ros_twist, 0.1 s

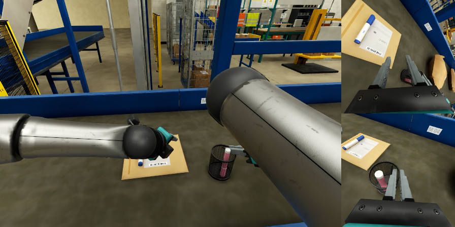R 509 -262 92, 75 33 -58, 40 -92 0, 8. L 512 -50 129, 67 -33 -67, 33 -67 67, 42. Camera 99 -10 504, 85 -9 -52, -11 -99 0

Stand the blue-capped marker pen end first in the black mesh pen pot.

right_twist: {linear: {x: 0.000, y: 0.000, z: 0.000}, angular: {x: 0.00, y: 0.00, z: 0.00}}
right_gripper: {position: 0.000}
left_twist: {linear: {x: 0.033, y: 0.183, z: -0.096}, angular: {x: 1.46, y: -0.44, z: -0.51}}
left_gripper: {position: 0.042}
